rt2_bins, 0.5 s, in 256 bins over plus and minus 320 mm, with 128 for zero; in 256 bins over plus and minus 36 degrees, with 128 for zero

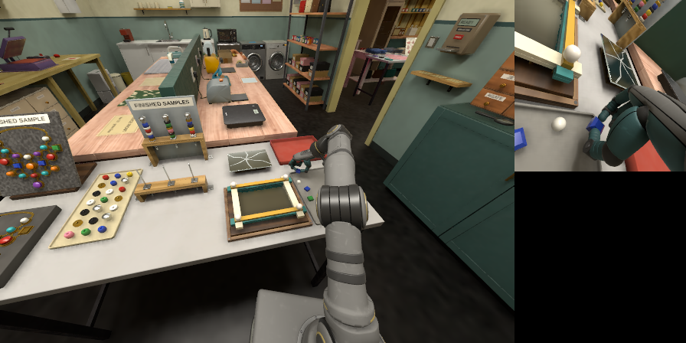R 597 74 35, 0 0 -100, 29 96 0, 6, tips 15 25 90, 15 51 91, 6 36 56. Base. Head 8 42. Camera 40 170 527, 73 10 -68, 14 -99 0

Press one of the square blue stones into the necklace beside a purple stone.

0 122 132 165 128 128 114 255 128 128 128 128 128 128 128 128 127 128 128 128 128 128
